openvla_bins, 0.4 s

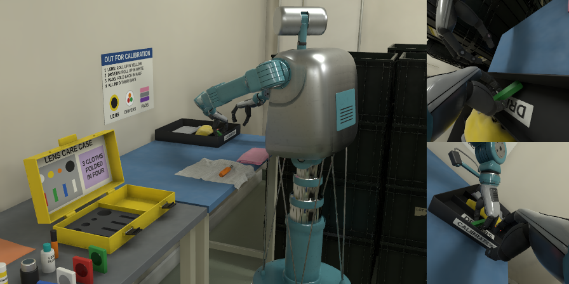R 132 -102 2482, -22 91 36, -85 -36 39, 39, tips 15 19 125, 21 74 126, 4 74 126. L 29 -38 2500, -8 89 44, -83 19 -52, 15, tips 15 -33 123, 22 -63 125, 4 -63 125. Base. Camera 1462, 1 -97 -26

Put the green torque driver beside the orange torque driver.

128 128 128 128 128 128 105 128 128 128 128 128 128 128 128 128 128 123 127 128 128 128 0 128 128 128 128 128 128 128 128 128 128 128 128
